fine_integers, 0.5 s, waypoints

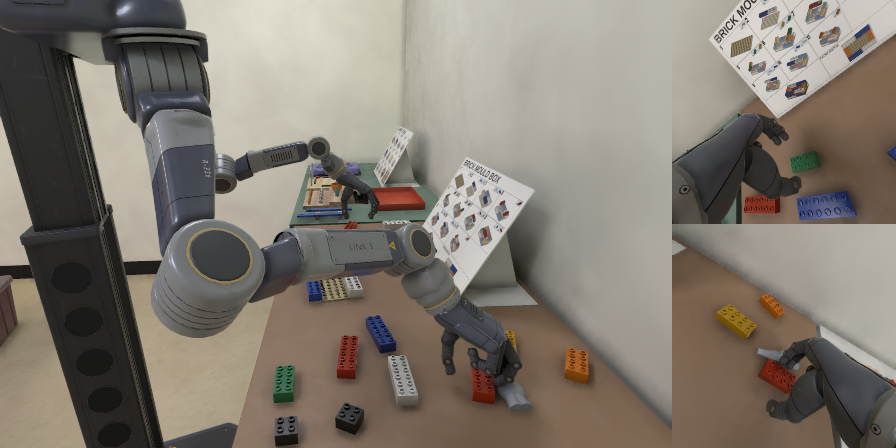R 480 -412 32, 1 0 -100, 79 -61 1, 58, tips 15 10 124, 24 83 125, 6 83 125, -10 40 66, -21 39 60. L 563 219 107, 0 0 -100, -95 32 0, 58, tips 15 -10 124, 23 -83 125, 6 -83 125, -10 -40 66, -21 -39 59. Base. Camera 97 -820 465, 33 89 -32, 93 -36 -3
47994,-41153,3210,28118,13882,45,5800,1525,1027,12409,2379,8304,12538,649,8349,12542,-990,4013,6591,-2136,3898,5973,56294,21935,10722,-18251,25538,35,5817,1490,-982,12406,2332,-8301,12541,625,-8296,12484,-1005,-4005,6576,-2132,-3948,5911,0,0,0

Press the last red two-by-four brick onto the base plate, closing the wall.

46723,-40252,3231,28228,13703,-26,5808,1539,1054,12392,2377,8322,12539,649,8367,12545,-992,4012,6595,-2077,3893,5917,56271,22029,10799,-18213,25543,20,5788,1497,-992,12408,2321,-8277,12531,622,-8303,12481,-1011,-3996,6575,-2093,-3959,5727,0,8,-1
